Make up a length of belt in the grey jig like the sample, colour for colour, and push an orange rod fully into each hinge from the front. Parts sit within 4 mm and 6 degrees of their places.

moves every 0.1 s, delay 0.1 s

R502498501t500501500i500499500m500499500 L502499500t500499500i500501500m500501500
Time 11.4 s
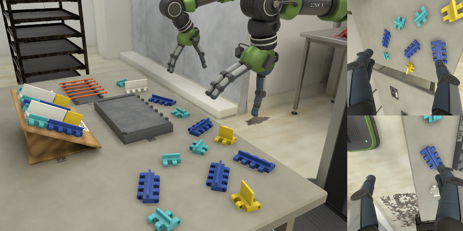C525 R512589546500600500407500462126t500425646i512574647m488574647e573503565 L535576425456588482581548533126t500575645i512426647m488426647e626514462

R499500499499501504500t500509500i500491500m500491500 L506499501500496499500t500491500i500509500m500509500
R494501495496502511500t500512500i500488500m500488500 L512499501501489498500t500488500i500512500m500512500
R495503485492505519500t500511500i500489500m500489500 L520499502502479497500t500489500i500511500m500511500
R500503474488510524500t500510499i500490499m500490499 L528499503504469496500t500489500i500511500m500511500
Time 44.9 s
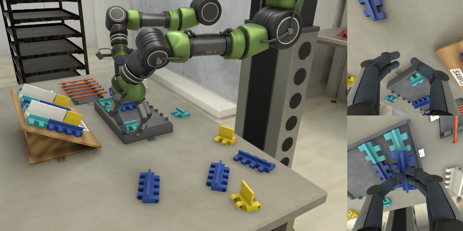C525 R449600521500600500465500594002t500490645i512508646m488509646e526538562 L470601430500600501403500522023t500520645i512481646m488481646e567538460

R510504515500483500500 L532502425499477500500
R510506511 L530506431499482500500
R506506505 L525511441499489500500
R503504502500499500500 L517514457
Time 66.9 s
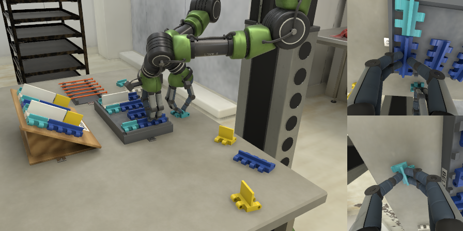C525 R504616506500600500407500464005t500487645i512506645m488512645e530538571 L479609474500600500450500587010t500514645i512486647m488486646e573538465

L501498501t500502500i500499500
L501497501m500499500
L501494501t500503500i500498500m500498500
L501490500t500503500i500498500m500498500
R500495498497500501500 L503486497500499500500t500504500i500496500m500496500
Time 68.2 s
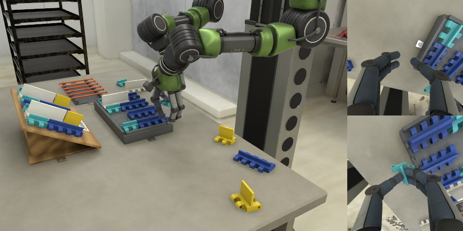C525 R492602498493599487401492492003t500489644i512506646m488512645e532538571 L494601453500600501427499568022t500520645i512481647m488481647e588538468

R470495494509541493500m500496499 L546500434499463500500
R470497492506542495500i500494498 L546500434499463499500
R468498488503543497500 L547500434499463499500
R467499486501543499500 L546500433499464499500
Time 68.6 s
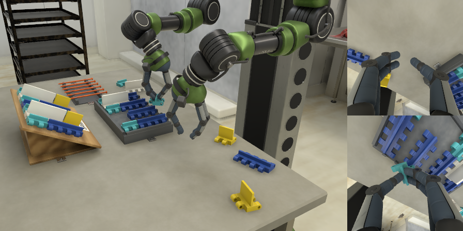C525 R481599495499600499410500543003t500489645i512506646m488511645e526538563 L510601428500600501404499528022t500520645i512481647m488481647e593536478

R465500484500543500500t500506498m500495499 L547500433499465500500
R463500483500543500500 L546500433499468500500
R461500481500543500500 L546501433499471499500
R460500481500541500500 L543502438499476499500
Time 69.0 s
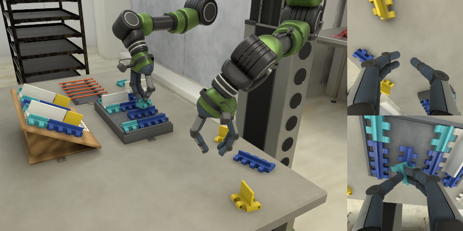C525 R470599490500600500436500577002t500489645i512506646m488511646e523538561 L523601409499600501400499494022t500520645i512481647m488481647e589537481

R460501481499537501500t500507497i500493497 L538504446499483499500
R466502485499528501500 L529506459499490499500
R476504489 L519508474
R487505495500507501500 L510508487
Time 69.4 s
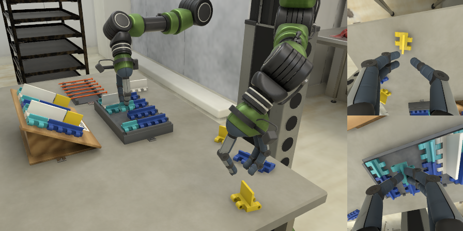C525 R456600483501600500477500597002t500489645i512506646m488511646e517538556 L536603389500600501404500471022t500520645i512481647m488481647e582538475

R494504498 L504506495
R498503500 L501503499
hold
hold
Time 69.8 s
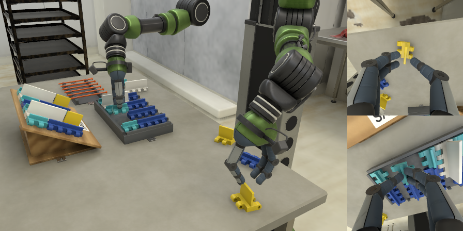C525 R453602482500600500480500598002t500489645i512506646m488511646e516538555 L538605387500600500404500470022t500520645i512481647m488481647e581538474

hold
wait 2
L501508500
L502515500t500496500i500504500m500504500
L502520500499500500500i500505500m500505500
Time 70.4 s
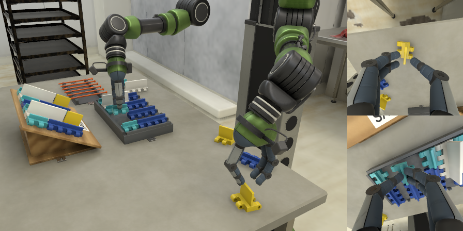C525 R453602482500600500480500598002t500489645i512506646m488511646e516538555 L538605387500600500404500471022t500520645i512481647m488481647e581538473

L502520500t500496500i500505500m500505500
L501514500t500495500i500505500m500505500
Li500505500m500505500
Lt500495500i500505500m500505500
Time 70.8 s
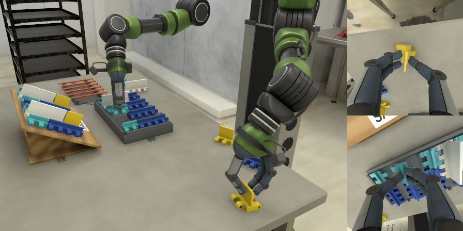C525 R453602482500600500480500598002t500489645i512506646m488511646e516538555 L538612387500600500404500471012t500515645i512486647m488486647e581538473

Lt500495500i500505500m500505500
Lt500495500i500505500m500505500
Rt500506498m500495498 Lt500499499i500501499m500501499
Lt500496498i500504498m500504498
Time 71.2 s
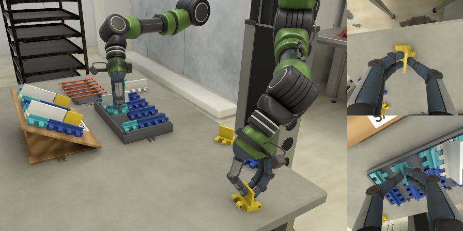C525 R454602482500600500480500598002t500489645i512506646m488511646e516538555 L538612387500600499404500471003t500511646i512491647m488491647e581538472

Lt500493496i500506497m500506497
Lt500492496i500507497m500507497
hold
R501499501500499500500
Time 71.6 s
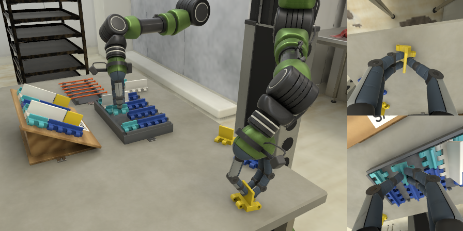C525 R453602482500600500480500598002t500489645i512506646m488511646e516538555 L538612387500600500404500471002t500510645i512491646m488491646e581538472

R501499501500496500500
R500499500499494500500
R500500499499492500500
R499500499499493500500
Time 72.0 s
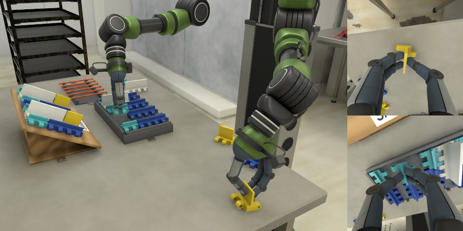C525 R454602482500600500476500597002t500489645i512506646m488511646e516538554 L538612387500600499404500471002t500510645i512491646m488491646e581538472

R500499500500495500500
R500499500
hold
R501500501500499500500
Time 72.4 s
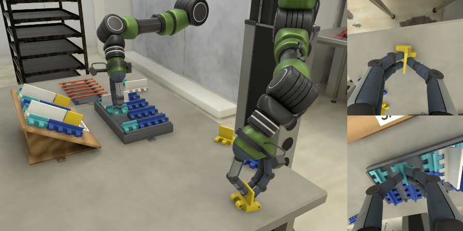C525 R453602482500600500471500596002t500489645i512506646m488511646e515538553 L538612387500600499404500471002t500510645i512491646m488491646e581538472

R501500501
hold
hold
R501503501
R501506501500499499500
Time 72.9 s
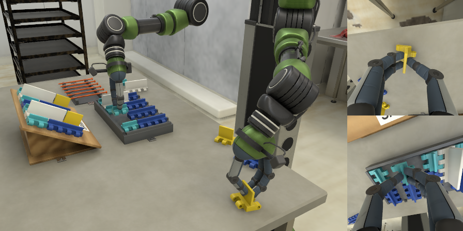C525 R453602482500600500470500595002t500489645i512506646m488511646e514538553 L538612387500600499404500471002t500510645i512491646m488491646e581538472

R501509501
R500509501
R501508502
R501507501
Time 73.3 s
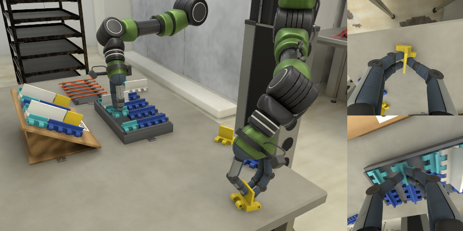C525 R453604482501600500469501595002t500489645i512506646m488511646e514538553 L538612387500600499404500471002t500510645i512491646m488491646e581538472

R501507501
R501508501
R501507501
R500505501
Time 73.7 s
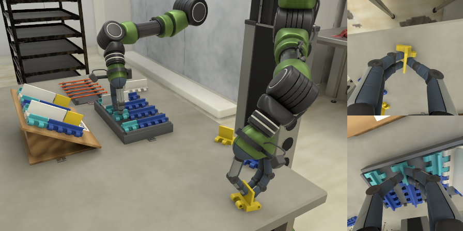C525 R454607482501600500469500595002t500489645i512506646m488511646e514538553 L538612387500600499404500471002t500510645i512491646m488491646e581538472

R500503501
hold
hold
hold
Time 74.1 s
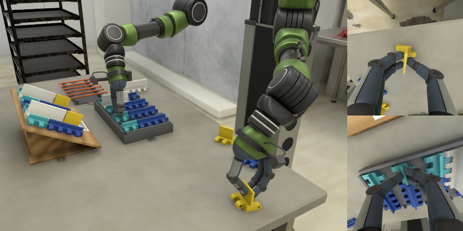C525 R453609482501600500469501595002t500489645i512506646m488511646e513538553 L538612387500600499404500471002t500510645i512491646m488491646e581538472

Rt500503499i500496498m500497499 L500486501
R501499501t500501500i500499500m500499500 L497471503500501500500
R501497501t500498500i500502500m500502500 L488454510500505500500
R501496501t500499500i500501500m500501500 L476447519500511500500
